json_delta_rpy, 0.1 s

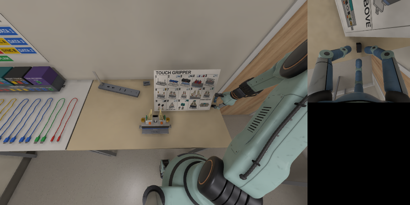R 433 -262 47, 17 13 -98, 78 -63 5, 36, tips 0 -29 147, 22 12 146, -21 12 146. Base. Head 0 58. Camera 37 210 705, 53 0 -85, 0 -100 0

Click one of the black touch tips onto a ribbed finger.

{"arm": {"position": {"x": 1.5, "y": 0.1, "z": -7.7}, "rotation": {"roll": 0.0, "pitch": 0.0, "yaw": 0.2}}}
